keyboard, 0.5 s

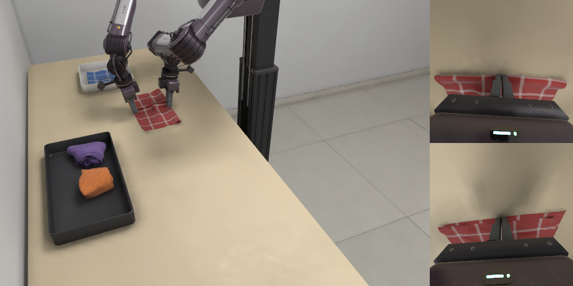R -327 789 1291, 16 98 6, -37 0 93, 3. L -192 789 1343, -11 99 -5, 37 0 -93, 3. Base. Camera 803, 0 60 80, 100 0 0

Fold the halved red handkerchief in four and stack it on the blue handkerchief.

R> a6 r28 e2 L> a5 r28 s5 e2
